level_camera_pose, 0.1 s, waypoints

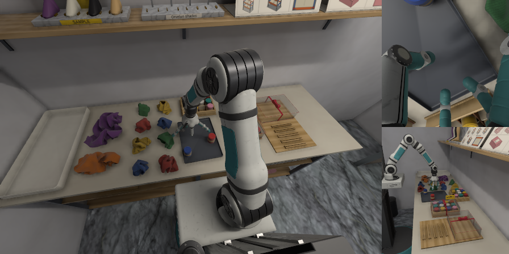R -2 743 521, 0 100 1, -16 -1 99, 58, tips 0 -37 146, 113 -37 129, 22 30 147, -21 29 147, -113 -37 129. Base. Camera 853, 0 81 59, 100 0 0
R499686380500600501484499599058t500500500i500500500m500500500r500500500l500500500 B500500500

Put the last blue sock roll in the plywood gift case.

R495687352500600500483500599058i499501501l500500501 B501501500
